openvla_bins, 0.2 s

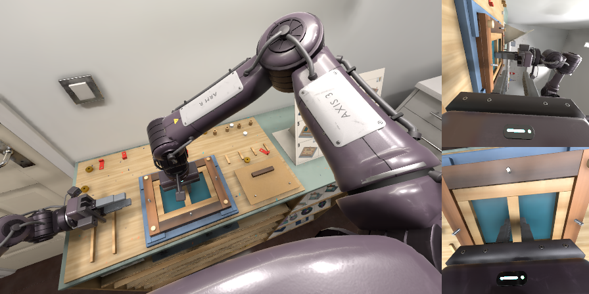R -124 148 630, 0 63 78, -94 27 -22, 20. L -284 156 541, 94 -28 22, 0 -62 -78, 30. Base. Camera 637, 0 -62 -78

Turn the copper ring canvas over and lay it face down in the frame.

128 128 128 128 128 128 75 128 128 128 128 128 128 70 128 128 128
